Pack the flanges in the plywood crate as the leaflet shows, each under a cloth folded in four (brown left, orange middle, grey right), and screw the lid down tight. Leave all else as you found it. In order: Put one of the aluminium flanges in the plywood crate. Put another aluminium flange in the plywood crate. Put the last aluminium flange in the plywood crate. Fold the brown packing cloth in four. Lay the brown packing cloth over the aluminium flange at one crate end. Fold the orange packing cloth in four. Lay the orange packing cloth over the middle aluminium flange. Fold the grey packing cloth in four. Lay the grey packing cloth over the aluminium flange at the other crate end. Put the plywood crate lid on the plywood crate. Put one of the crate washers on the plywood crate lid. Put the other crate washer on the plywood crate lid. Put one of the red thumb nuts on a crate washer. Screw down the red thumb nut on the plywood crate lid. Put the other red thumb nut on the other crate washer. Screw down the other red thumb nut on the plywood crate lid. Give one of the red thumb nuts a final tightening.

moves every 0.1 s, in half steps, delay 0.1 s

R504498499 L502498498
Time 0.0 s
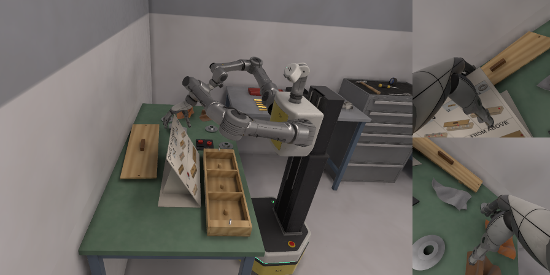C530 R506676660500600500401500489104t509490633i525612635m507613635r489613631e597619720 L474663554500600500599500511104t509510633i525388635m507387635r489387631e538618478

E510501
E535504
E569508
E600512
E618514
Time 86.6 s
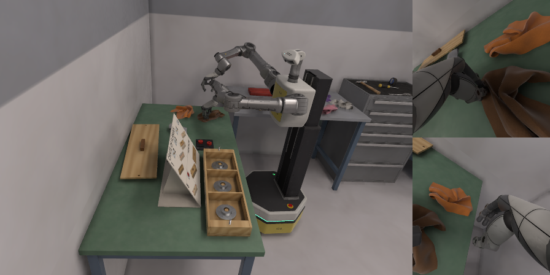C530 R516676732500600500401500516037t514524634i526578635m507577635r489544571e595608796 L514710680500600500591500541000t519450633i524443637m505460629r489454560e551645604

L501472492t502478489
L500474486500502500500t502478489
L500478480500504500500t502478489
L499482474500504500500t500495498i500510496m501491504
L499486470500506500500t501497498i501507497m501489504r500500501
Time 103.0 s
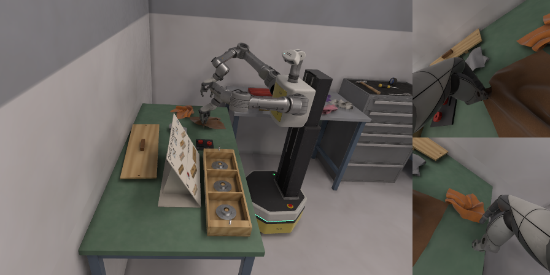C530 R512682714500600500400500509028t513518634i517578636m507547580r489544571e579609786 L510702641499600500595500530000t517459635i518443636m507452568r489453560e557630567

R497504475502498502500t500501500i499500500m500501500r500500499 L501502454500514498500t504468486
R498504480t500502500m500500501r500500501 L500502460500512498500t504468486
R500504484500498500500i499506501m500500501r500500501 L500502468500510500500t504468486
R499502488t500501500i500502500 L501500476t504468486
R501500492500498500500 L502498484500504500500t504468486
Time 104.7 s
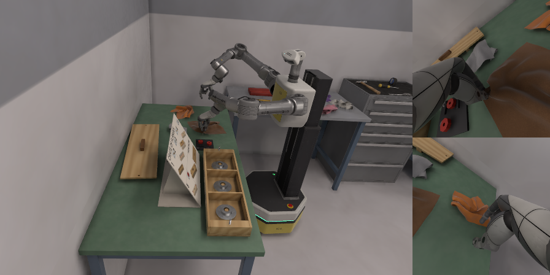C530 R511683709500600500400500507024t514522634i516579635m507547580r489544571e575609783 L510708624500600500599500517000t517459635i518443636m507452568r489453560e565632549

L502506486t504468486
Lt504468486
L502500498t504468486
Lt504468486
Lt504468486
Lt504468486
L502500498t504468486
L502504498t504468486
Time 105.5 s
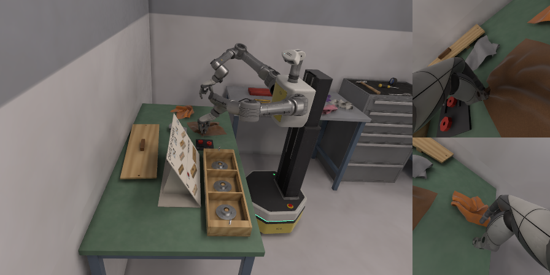C530 R511683709500600500400500507024t514522634i516579635m507547580r489544571e575609783 L510709622500600500599500516000t517459635i518443636m507452568r489453560e566633548

L502508498t504468486
L502508500t504468486
L502508500t504468486
L502508498t504468486
L502508498500502500500t504468486
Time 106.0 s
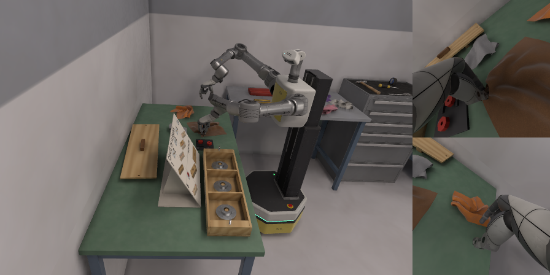C530 R511683709500600500400500507024t514522634i516579635m507547580r489544571e575609783 L510712622500600500599500516000t517459635i518443636m507452568r489453560e566634548

Lt504468486
L502498498500500500500t504468486
Lt504468486
Lt504468486
Lt504468486
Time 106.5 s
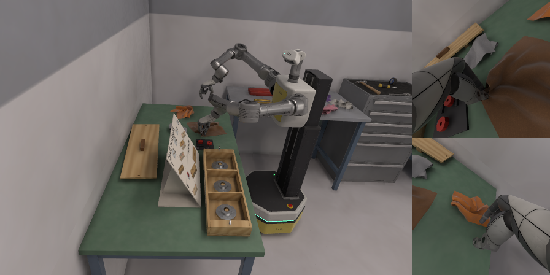C530 R511683709500600500400500507024t514522634i516579635m507547580r489544571e575609783 L510712622500600500599500516000t517459635i518443636m507452568r489453560e566634548

Lt504468486
Lt504468486
Lt504468486
L500500498t503475489i505524489m500500501r500501501
L498500498t500496496i501501498m500501506r500502505
L496500498t497516499i498478501r501504508
L496500498t497521500i499475500m500502509r500502508
L496498500t496522500i498473499m500502505r500501506
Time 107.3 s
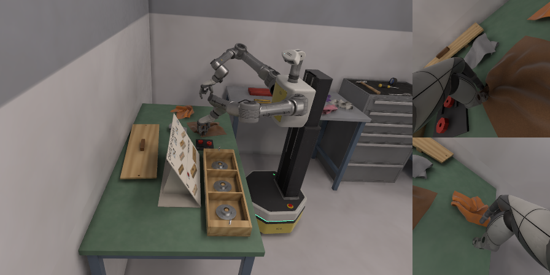C530 R511683709500600500400500507024t514522634i516579635m507547580r489544571e575609783 L509712622500600500599500516013t515470634i517429636m507453575r489457568e566634548

L496498498t498511500i499481498m500501504
L496498498t500503500i500491498m500499503
L496498498i500502500
L496498500i500502501
L496500498t501490499i500506501m500499499
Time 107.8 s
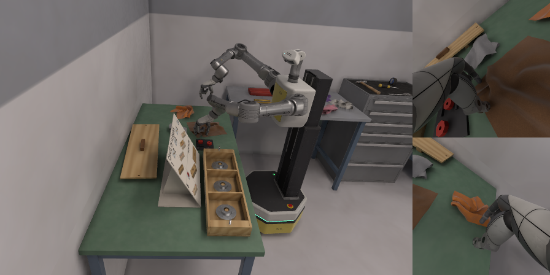C530 R511683709500600500400500507024t514522634i516579635m507547580r489544571e575609783 L507712621500600500599500516031t513481634i516414635m507453580r489457571e565635548

L496500498t501482497i501512499m500500497r500500497
L498500498t502474494i502521497m500500496
L498500498t502479494i502519496r500500497
L496500498t497515502i499493501m500500502r500500503
L496498498t496523505i498485503m500500502
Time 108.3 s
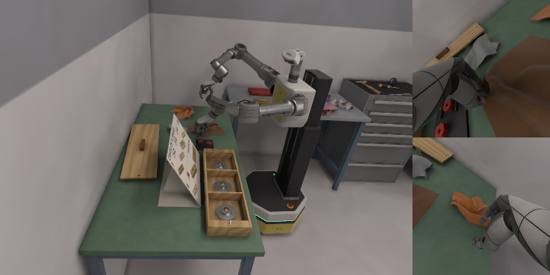C530 R511683709500600500400500507024t514522634i516579635m507547580r489544571e575609783 L506713621500600500599500515000t517458630i518433633m507453577r489457568e565635548

L496498500t496522504m500500502
Li499493501m499500502
L500500498t499504500i500496500
Lm500500501
Lt500501500
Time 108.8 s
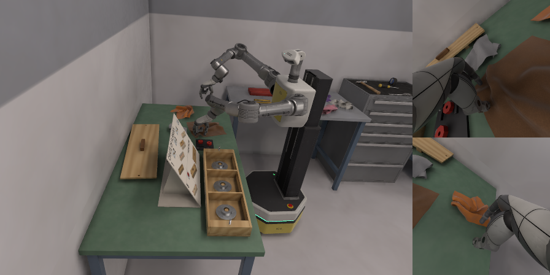C530 R511683709500600500400500507024t514522634i516579635m507547580r489544571e575609783 L505712621500600500599500516029t513481634i516417635m507453580r489457572e565635549

hold
Li500499501
L502498498
L502496498
L502492500
L502484500t500499500i500501500
L502478500
L502474498i500502499
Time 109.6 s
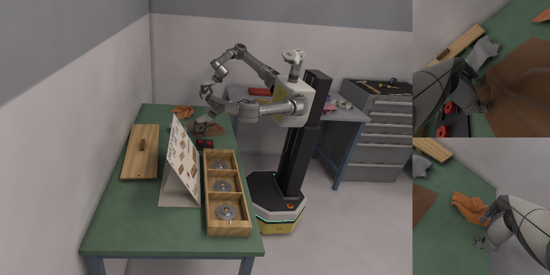C530 R511683709500600500400500507024t514522634i516579635m507547580r489544571e575609783 L505710621500600500599500516029t513480634i516417636m507453580r489457572e566633548

L502474498
L502478498
L502482500
hold
hold
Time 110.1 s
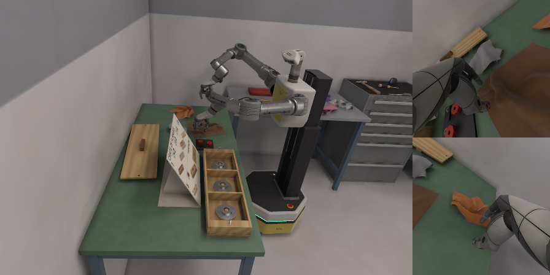C530 R511683709500600500400500507024t514522634i516579635m507547580r489544571e575609783 L505705621500600500599500515028t514480634i516419635m507453580r489457572e566631548

L502498498
hold
Ri500499500
R499500494500498500500t501504500i500496500 Lt501497500i500503500
R496502485500496500500t501505500i500495500 L500500498t501493500i500507500
R489504475500494500500i500495500 Lt502491500i500509500
R484506466500492500500t501504500i500496500 L500502496t500495499i500505499m500500499r500500499
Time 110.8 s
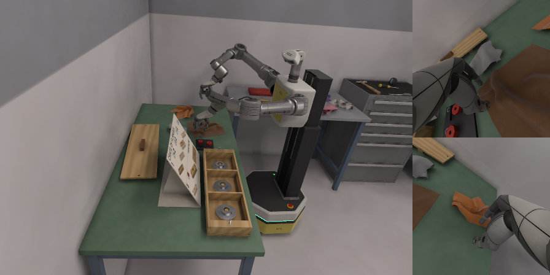C530 R510684707500600500400500505018t515526634i516575636m507547580r489544571e573610781 L505705621500600500599500516022t514476634i516423635m507453580r489457572e566631548

R477508457500490500500i500496499 L499502494t500502500i500499500m500499500r500500499
R474510449500488502500t500499500i500499500 L499502494t500500501i500501500r500499500
R472512445500486502500t500501500 L499500494t500498500r500500501
R470512442500486502500t501507498i501493498m500500499r500500499 L499500494t501486497i502513497m500500498r500500498
R470512444500486500500t500499500i499500500 L499502494t500498500i499500500m500501500r500501500
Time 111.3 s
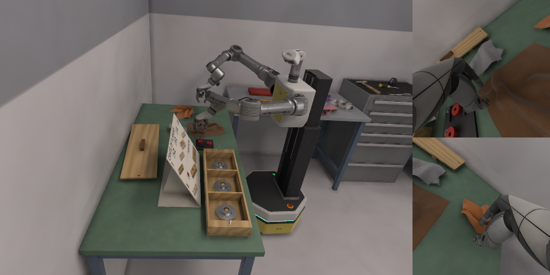C530 R503687695500600501400500494015t515529634i517572636m507547580r489544571e562612771 L504705620500600500599500516016t515472634i517427635m507453580r489456571e566631547

R470512444498486500500t499500500i500499500m500500501r500500501 L499502494t500499500i500499500
R470512444498486502500t500504499i500495499m500500499r500500499 L499502494t500493499i500506499m500500499r500500499
R470510444500486502500t501513497i502487496m500500496r500500497 L499502494t500502501i500499501m500500501r500499501
R470512444500486502500t500499501i500503501m500500501r500500501e467512450 L499502494t499504501i499497501
R472514445498488502500i499508502r500500502e469516452 L499500494i499495501r500500501
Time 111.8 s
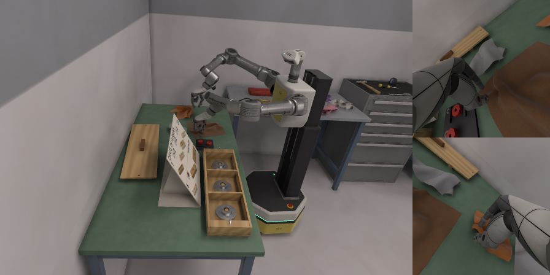C530 R494691680501600501402501481000t517538632i518561633m507547577r489544569e553616760 L503707618500600500599500516007t516466634i517432635m507453580r489456571e567632547

R476518449498488502500m500500502r500500502 L499500494
R479526453500488502500m500500501 L498502496
R484536460500488502500 L498502496
R490546465500488502500 L498502496498500500500
R493546471498490502500 L500502496
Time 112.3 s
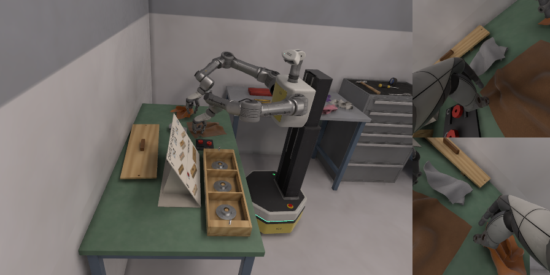C530 R487698667501600501405501470013t515530634i517571635m507547581r489543571e547623749 L502707617500600500599500516013t515471634i516429635m507453581r489457571e567632546

R496542477498494502500 L500500496
R500530484500496502500
R501522488500496502500 L500500498
R501512492
hold
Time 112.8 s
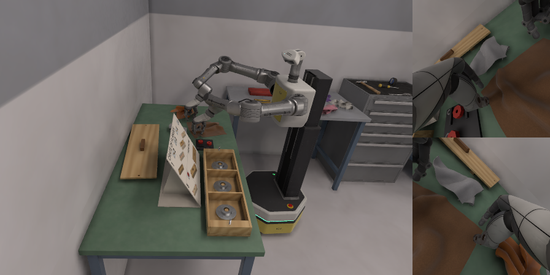C530 R486708662500600500407500464013t515530634i517571635m507547581r489543571e544628746 L501708616500600500599500516013t515471634i516429635m507453581r489457571e567632546

hold
hold
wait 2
R502498502 L502498502
hold
hold
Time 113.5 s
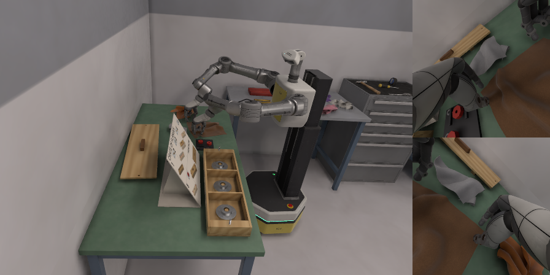C530 R486708662500600500407500464013t515530634i517571635m507547581r489543571e544628746 L501708616500600500599500515013t515471634i516429635m507453581r489457571e567632546

hold
R504500500
R504502498 L504500500
R502504498 L504504502
R502504496 L502506502
R504506496 L502506502502498500500
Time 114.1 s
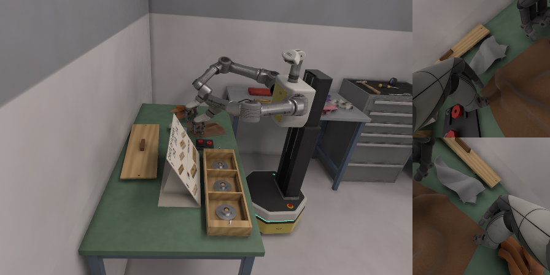C530 R486709661500600500407500464013t515530634i517571635m507547581r489543571e544629746 L501709616500600499599500515013t515471634i516429635m507453581r489457571e567633547

R504508496 L502508502
R504508498500498500500 L502508502
R502508498 L502508502
R502508500 L502506502
R502506500 L502506502
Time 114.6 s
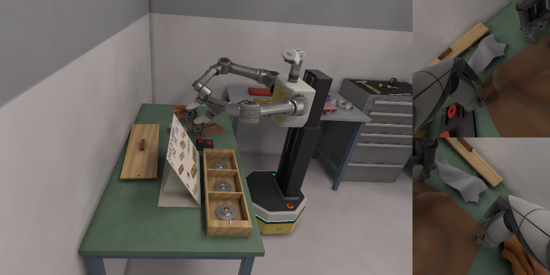C530 R486712661500600500407500463013t515530634i517571635m507547581r489543571e544630745 L501712617500600500599500516013t515471634i516429635m507453581r489457571e566635547

R502504500 L502504500
L502502500
hold
Li500499501
Ri499500500
hold
Rt500503500i499499500 Lt501497500i500501500
R502502500t501505500i501495500 L502502500t501494500i500505500
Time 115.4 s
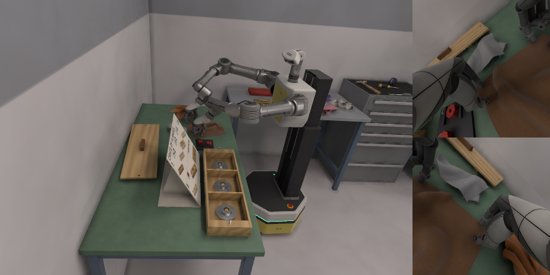C530 R486712661500600500407500463013t515530634i516571635m507547581r489543571e544631745 L501712617500600500599500516013t515470634i517429636m507453581r489457571e566635547

hold
R502504500t501505500i501495500 Lt501495500i501506500
Rt501505500i500495500 Lt501495500i501506500
Ri500495500 Li501506500
Rt501505500i500495500 L502504500t501496500i501506500
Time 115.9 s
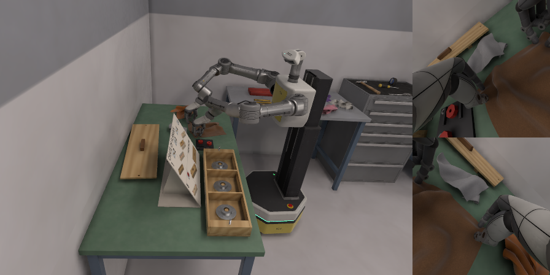C530 R487712661500600500407500463002t516537635i517564636m507547581r489543571e544631745 L501712617500600500599500516001t516462634i517437636m507453581r489457571e566635547

R502502500t501505500i501495500 Lt501495500i501506500
Rt501505500i501495500 Li501506500
Rt501505500i501494500 Lt501495500i501507499
R502504500t501505500i501494499 L504502500t501494500i501508498
Rt501506500i501493499 Li500503499
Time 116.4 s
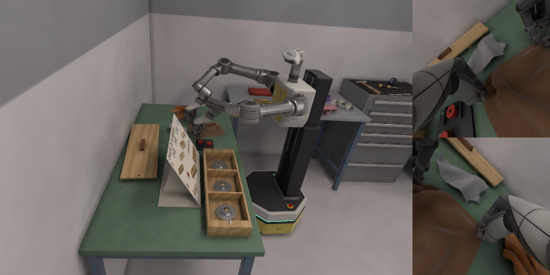C530 R487712661500600500407500463000t517542635i518558636m507547581r489543571e544631745 L501712617500600500599500516000t517459636i518442636m507453581r489457571e566635547

R502504500t500503499i500496499 L502504500t502487495i502514495m500500498r500500499
Rt501514495i502485495m500500498r500500499 Lt503476490i504524490m500500496r500500497
R502504500t503525490i504474489m500500496r500500497 Lt504467485i506532484
Rt504533485i506468484r500500497 Lt504468486m500500496r500500497
Rt504532485m500500496r500500497 L502502500t504468486m500500497r500500497
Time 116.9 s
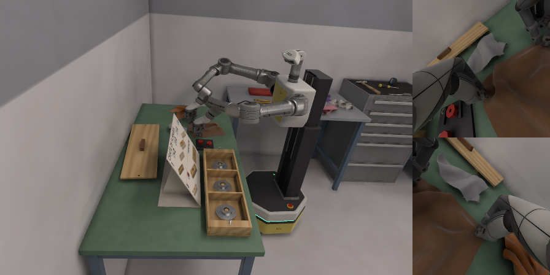C530 R487712660500600500407500463000t517542635i518556636m507547577r489544569e544631745 L501712617500600500599500516000t517458635i519448635m507453576r489457568e566635547

Rt504532485m500500497r500500497 Lt504467486m500500497r500500497
R502502500t504532485m500500497r500500497 Lt504467486m500500497r500500497
Rt504532486m500500497r500500497 Lt504467486m500500497r500499497
Rt504532486m500500497r500501497 Lt504467485m500500497r500499497
R502504500t504532486m500500497r500501497 Lt504467485m500500497r500499497
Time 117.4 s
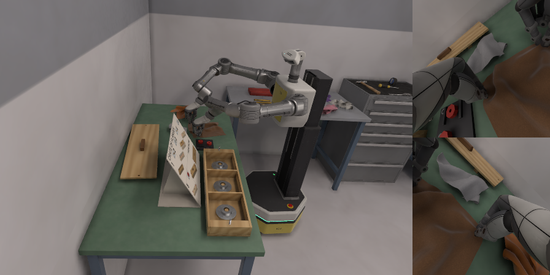C530 R487712660500600500407500463000t517542635i518556636m507547572r489544564e544631745 L501712617500600500599500516000t517457635i519448635m507453571r489456563e566635547

Rt504532486m500500497r500501497 Lt504467485m500499497r500499498
Rt504532485m500501497 Lt504467485r500499498
Rt504532485r500501498 Lt504467485m500499498r500498499
Rt504532486 Lt504467485m500499499
Rt504532486m500501499r500502499 Lt504467485
Rt504532486 Lt504467485
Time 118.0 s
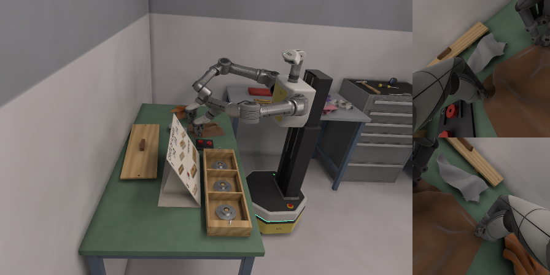C530 R487712660500600500407500463000t517542635i518556636m507549568r489547560e544631745 L501712617500600500599500516000t517457635i519448635m507451568r489453560e566635547

Rt504532486 Lt504467485
Rt504532486 Lt504467485
Rt504532486 Lt504467485
R502502500t504532486 L502502500t504467485
R504496500t504532486 L504496500t504467485
R506490501t504532486 L506490501t504467485
R508480501500502500500t504532485 L508480501t504467485
R510472501t504532485 L510472501t504467485
R510470501t504532486 L510468501t504467485
